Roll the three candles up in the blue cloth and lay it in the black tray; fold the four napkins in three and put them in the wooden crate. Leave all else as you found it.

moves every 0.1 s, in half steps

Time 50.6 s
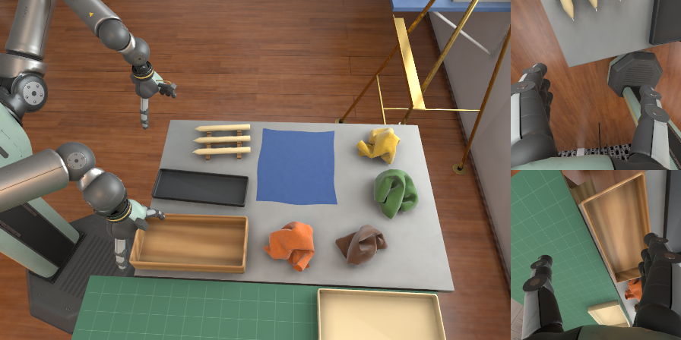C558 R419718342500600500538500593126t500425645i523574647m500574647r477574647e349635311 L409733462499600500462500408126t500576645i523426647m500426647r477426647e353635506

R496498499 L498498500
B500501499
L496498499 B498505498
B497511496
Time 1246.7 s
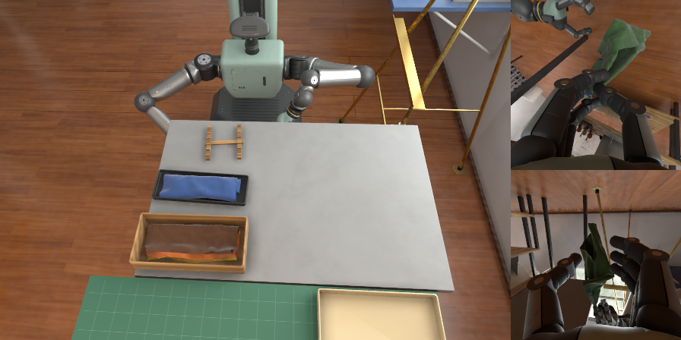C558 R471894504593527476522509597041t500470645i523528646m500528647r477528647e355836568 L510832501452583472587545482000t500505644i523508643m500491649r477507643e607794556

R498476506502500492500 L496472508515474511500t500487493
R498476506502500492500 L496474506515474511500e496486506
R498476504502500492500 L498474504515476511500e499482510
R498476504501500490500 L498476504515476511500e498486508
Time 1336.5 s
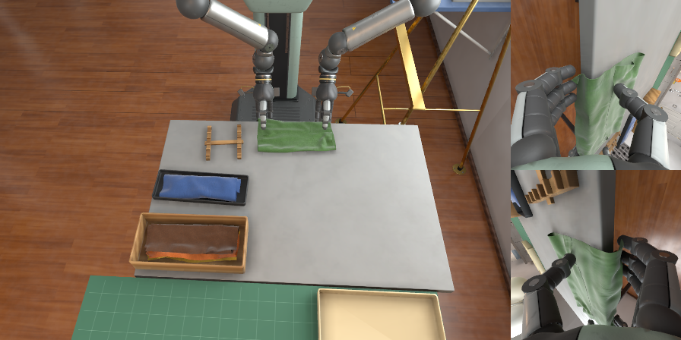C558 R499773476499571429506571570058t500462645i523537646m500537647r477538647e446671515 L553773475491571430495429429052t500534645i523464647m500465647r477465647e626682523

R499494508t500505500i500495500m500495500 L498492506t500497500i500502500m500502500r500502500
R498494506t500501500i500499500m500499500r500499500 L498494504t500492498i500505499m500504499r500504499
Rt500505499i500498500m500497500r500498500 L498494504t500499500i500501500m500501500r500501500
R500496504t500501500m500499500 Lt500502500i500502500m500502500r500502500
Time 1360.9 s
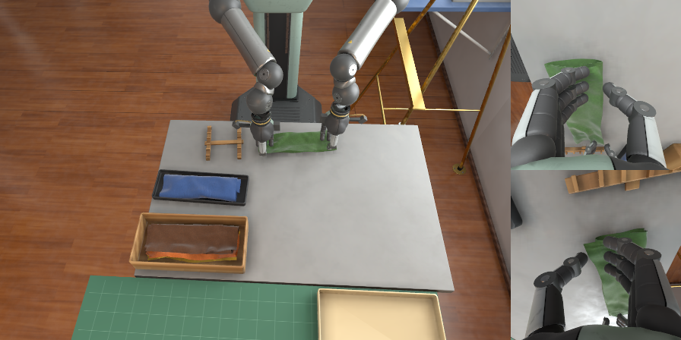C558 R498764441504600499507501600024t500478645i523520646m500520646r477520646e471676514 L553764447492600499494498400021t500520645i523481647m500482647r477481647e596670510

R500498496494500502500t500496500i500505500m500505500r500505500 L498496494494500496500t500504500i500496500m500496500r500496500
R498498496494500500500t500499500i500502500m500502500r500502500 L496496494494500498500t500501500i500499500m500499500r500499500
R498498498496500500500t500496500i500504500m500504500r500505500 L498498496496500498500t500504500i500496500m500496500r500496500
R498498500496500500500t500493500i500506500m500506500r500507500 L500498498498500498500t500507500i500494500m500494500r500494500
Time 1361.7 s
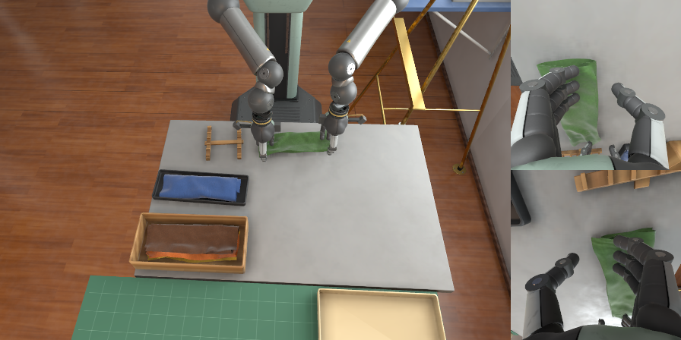C558 R498764439503600495507505600049t500466645i523533647m500533647r477533647e470676514 L553764445494600495494494400046t500533646i523468647m500468647r477468647e596669510

hold
hold
R496498506
L500498504
hold
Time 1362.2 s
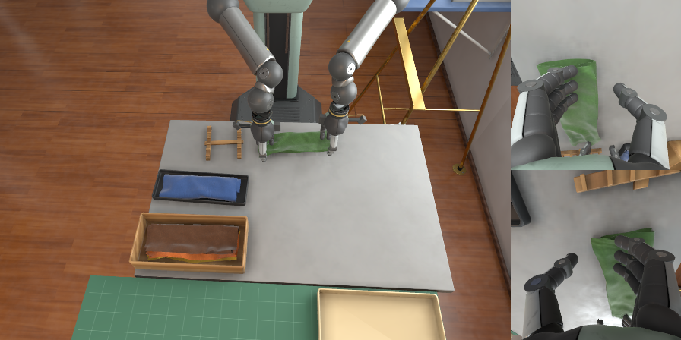C558 R498764439503600495507505600052t500464645i523534646m500534647r477534647e469675514 L553764445493600495494494400052t500535646i523466647m500466647r477466647e596669510

L500498502
L500498502
hold
R498498506 L498498504
R501498508496500502500 L496498504496500498500
R503498510494500502500 L492498504494500496500
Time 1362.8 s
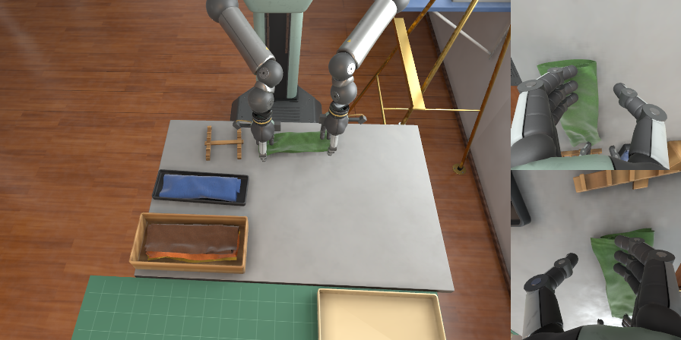C558 R498764440503600494507506600053t500464645i523534646m500534647r477534647e468674514 L553764445494600493494493400052t500535646i523466647m500466647r477466647e597669510

R505500512492500502500 L490498507492500497500
R507500512490500503500 L488498507490500495500
R507498512488500505500 L489498509490500495500
R507496510490500505500 L489498509492500497500
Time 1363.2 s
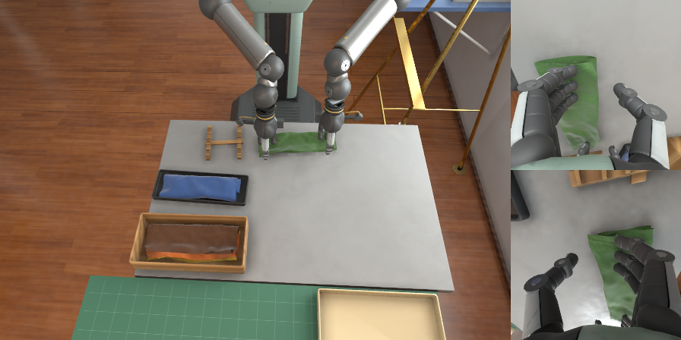C558 R500764441500599487507513599053t500464645i523534646m500534647r477534647e463671514 L551764446497599487493487401052t500535646i523466647m500466647r477466647e598668511

R507496510492500502500 L492498506492500497500
hold
hold
L498500502
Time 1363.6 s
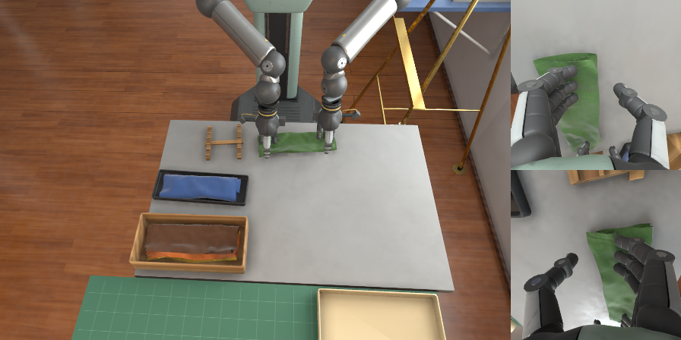C558 R501764442499599483506517598053t500464645i523534646m500535647r477534647e461670514 L550764447499599483493483402052t500535646i523466647m500466647r477466647e598668511

R500498504
R500498504
hold
hold
R498500502
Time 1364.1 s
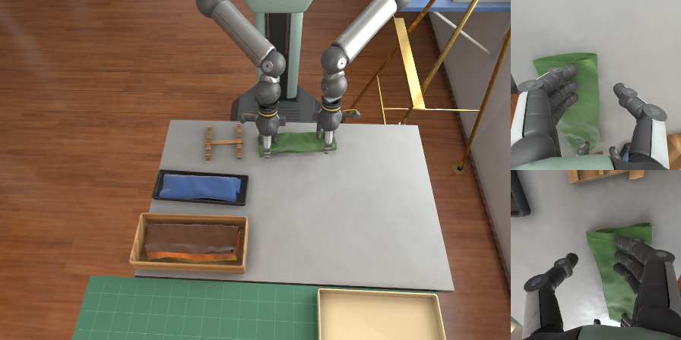C558 R501764442499599483506517598053t500464645i523534646m500535647r477534647e462670514 L550764447499599483493483402052t500535646i523466647m500466647r477466647e598668511

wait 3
R498498502
R498500502 L498500502
L498502502
R498502502 L500504502
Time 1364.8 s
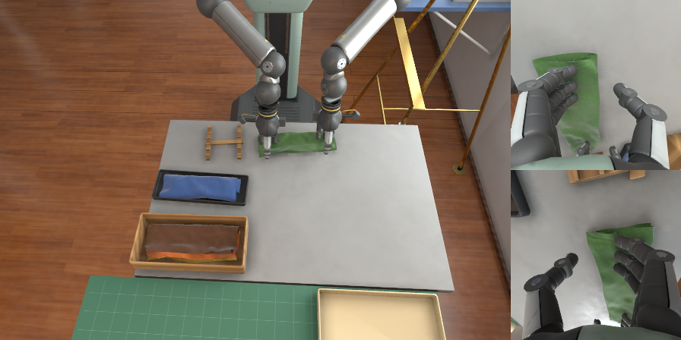C558 R501764442499599483506517598053t500464645i523534646m500535647r477534647e462671514 L550765447499599483493483402052t500535646i523466647m500466647r477466647e598668511

R498502502 L500502502
R500502504 L498502502
R500502504 L498502502
R498502502 L498502502
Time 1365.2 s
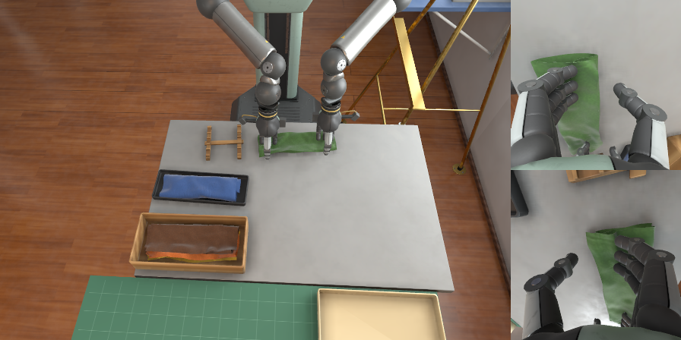C558 R501765442499599483506517598053t500464645i523534646m500535647r477534647e462671514 L550766447499599483493483402052t500535646i523466647m500466647r477466647e598669511

R498502502 L500502502
L500504502
R498500504
hold
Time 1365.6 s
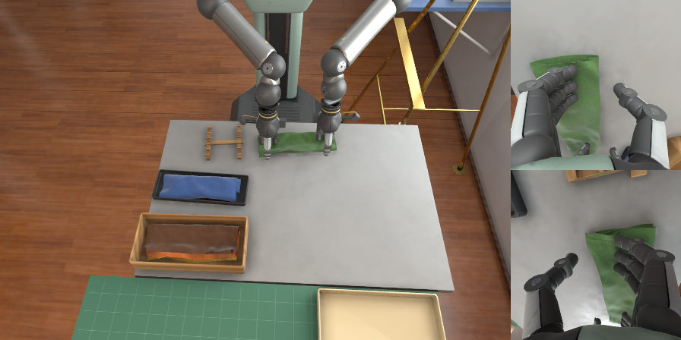C558 R501766442499599483506517598053t500464645i523534646m500535647r477534647e462672514 L550767447499599483493483402052t500535646i523466647m500466647r477466647e598670511

hold
R498498502
hold
L498498502
R498500504 L498500502
R498502504 L498502504
